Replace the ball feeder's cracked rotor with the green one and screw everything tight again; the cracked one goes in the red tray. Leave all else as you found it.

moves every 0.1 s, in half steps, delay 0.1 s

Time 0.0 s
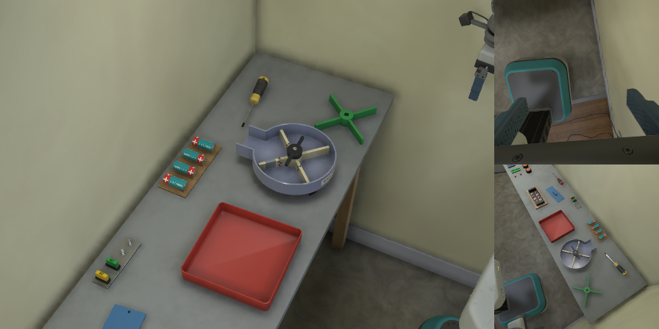C548 R639753543500600500556500583110e654654461

hold
R484500497500496500500
R459500494500492500500
R425500492500484500500
R395500490500478500500
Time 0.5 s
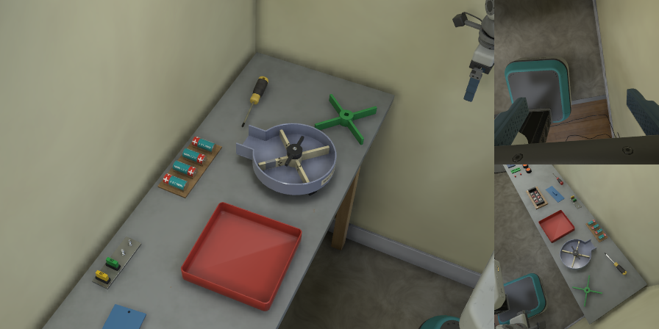C548 R631753542500600500552500586110e652654461

R376500488500472500500
R368500486500470500500
R368500486500470500500
R367500488499472502500
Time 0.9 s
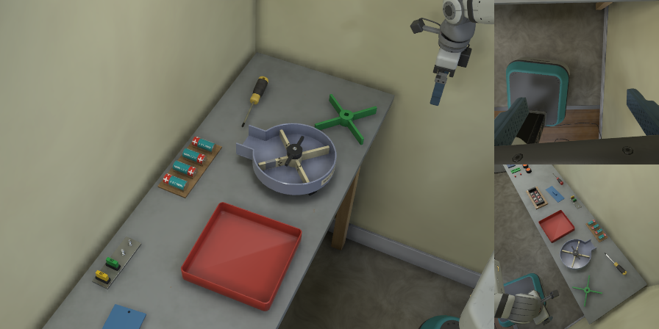C548 R605753540500600500534500594110e644656464

R368498486499472502500
R366498485499470502500
R368500486500470500500
R372500488500472500500
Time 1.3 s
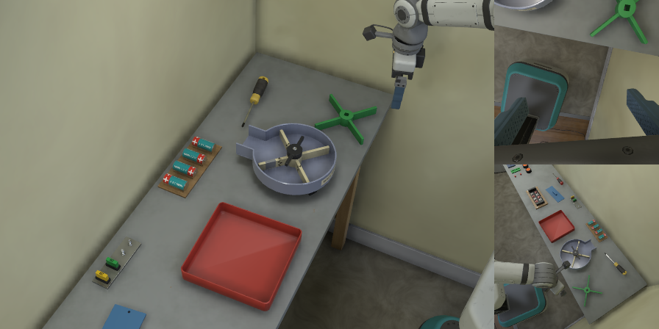C548 R579753536501600500514500599110e632660469

R390500490499478502500
R418500491499482502500
R454500495
R481500498501496503500
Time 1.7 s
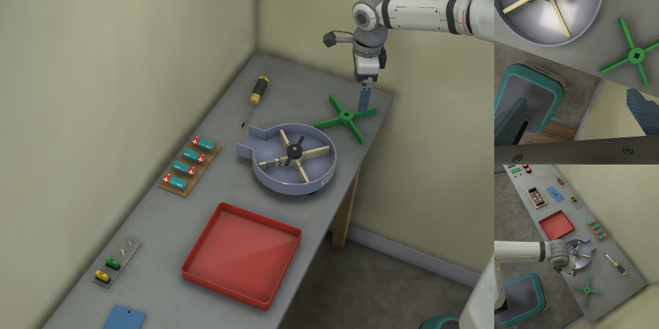C548 R561753535501600499501501600110e623665472

hold
hold
R500498500500500500500
hold
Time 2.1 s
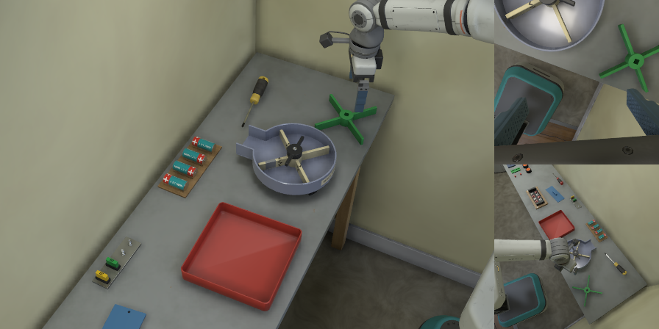C548 R561753535500600500501500600110e623664472

hold
B505500497
B513500493
B522500486
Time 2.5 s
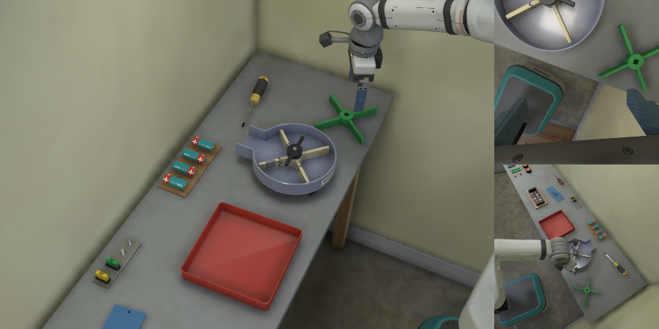C548 R559753536500600500501500600110e621664473

B530499478
R501502503 B537499472
B543498467
B547497464
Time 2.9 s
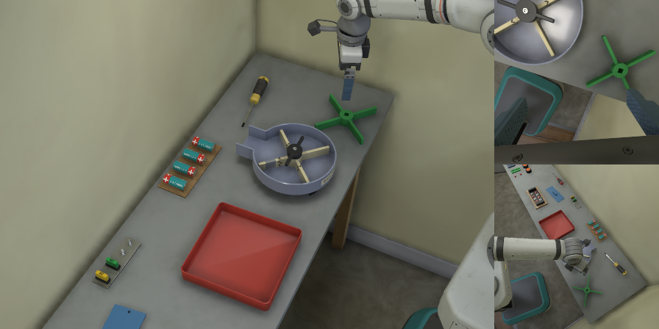C548 R553753549500600500505500600110e612664483

B550497462
B549496464
R500500500 B546496467
B542495472
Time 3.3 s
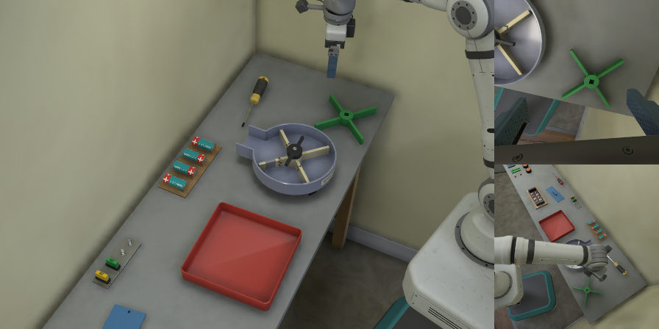C548 R549753571500600500515500599110e601664500

B537494481
B530494489
R499498498 B521493499
B512492506
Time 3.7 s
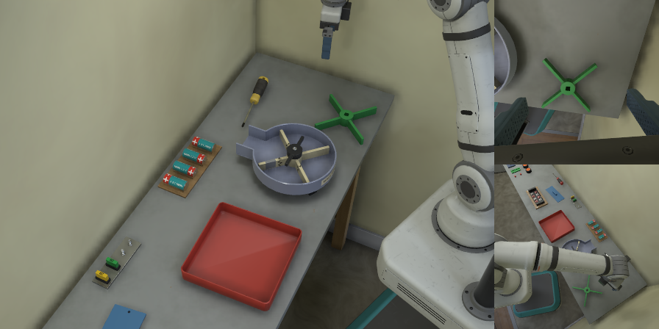C548 R547754585500600500522500598110e595664510

hold
hold
hold
R502500498
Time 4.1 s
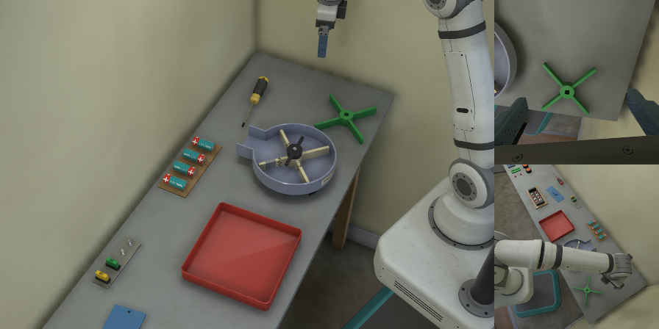C548 R546753585500600500521500598110e594664511

hold
hold
hold
B500500500 E507500
E529501
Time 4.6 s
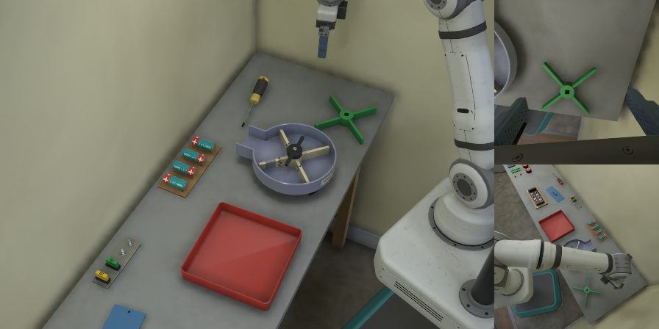C548 R546753585500600500521500598110e594664510

E562501
E592502
E608502
E602502
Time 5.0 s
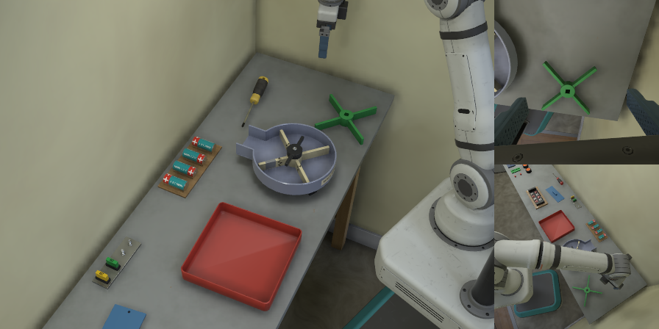C548 R546753584500600500521500598110e594664510

E576502
hold
hold
hold
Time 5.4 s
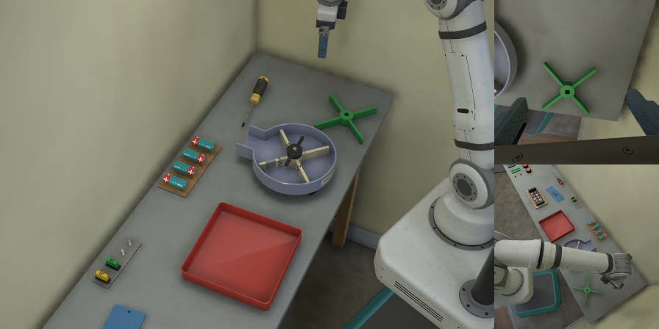C548 R546753585500600500521500598110e594664511

hold
hold
hold
R497500500500504500460
R483506506500520500460
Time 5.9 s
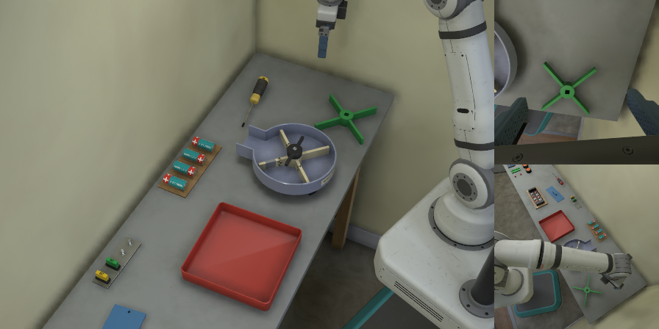C548 R546753585500600500522500598110e594664511

R463516511500540500460
R440526519500564500500
R423532525500580500460
R415534528500592500460
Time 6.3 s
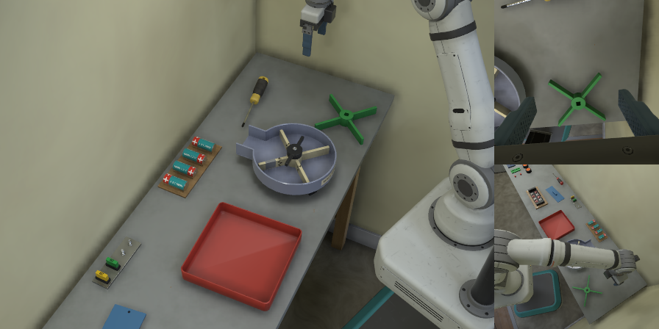C548 R535758588500600500558500581082e587670516

R412536528501596501465
R412534528503596500500
R412534528501596501500
R414538529500596500500
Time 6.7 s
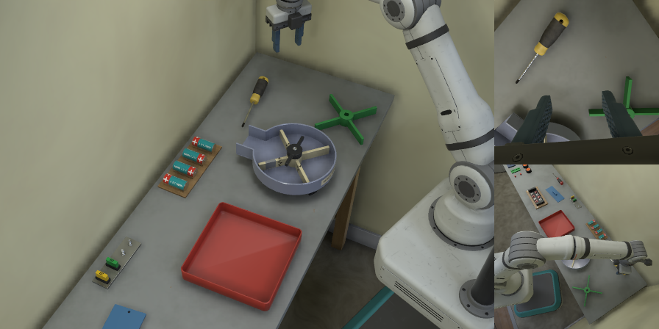C548 R517765593500600500596500528047e575683524

R418546528501594501500
R429570522501578501500
R448590515501558501500
R473590510500534500500
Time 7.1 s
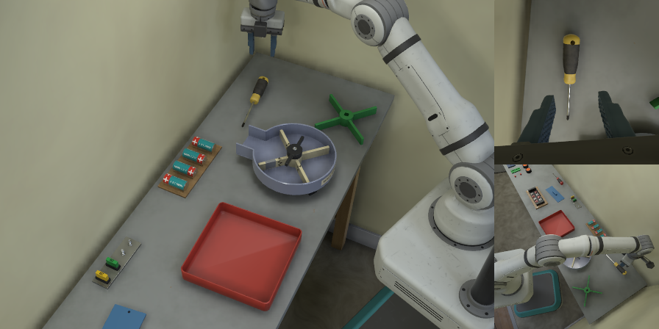C548 R503778598500600500597500474047e564699531

R490570504
R499538499
hold
hold
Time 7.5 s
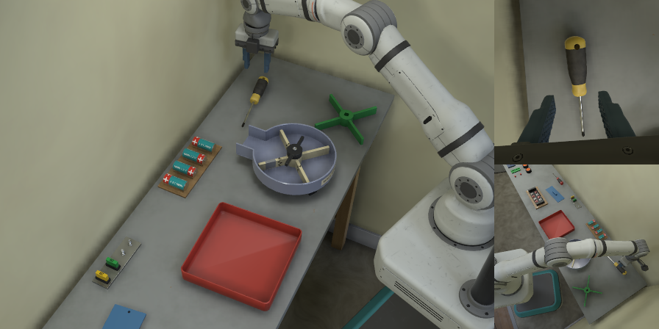C548 R501788598501600500595499468047e562704533

hold
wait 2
R501498501
hold
hold
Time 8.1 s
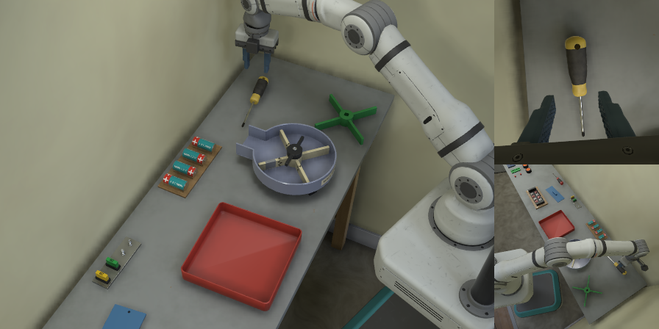C548 R501788599500600500595500468047e562704533

hold
R506520511
R513542524
R517570537501502501500
